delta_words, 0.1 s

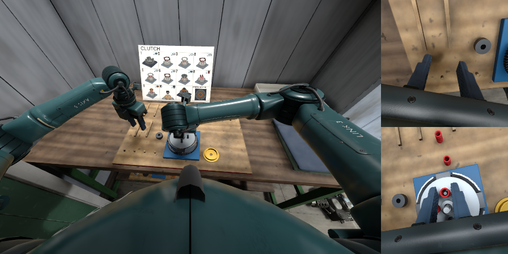R -32 399 339, 4 84 54, 100 0 -7, 22. L -221 400 360, 1 100 0, 91 -1 -41, 42. Base. Head 0 49. Camera 496, 0 75 66, 100 0 0

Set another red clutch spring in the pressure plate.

R up 6 open 8 L right 0 tipaway 0 B500500500 E500500
